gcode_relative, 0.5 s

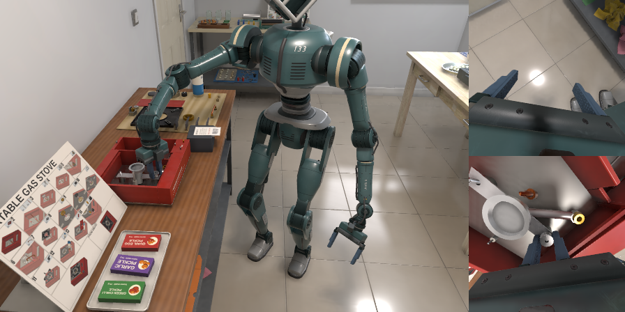R 594 -274 859, 0 0 -100, -99 13 0, 24. L 224 370 468, 51 -17 -84, -35 -94 -2, 110. Base. Camera 1351 566 1618, -71 -46 -53, -54 84 -1

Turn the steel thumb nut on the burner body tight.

T1 G91 G1 X-0.6 Y-0.7 Z0.0 A0.1 B0.2 C-56.8 S0.0
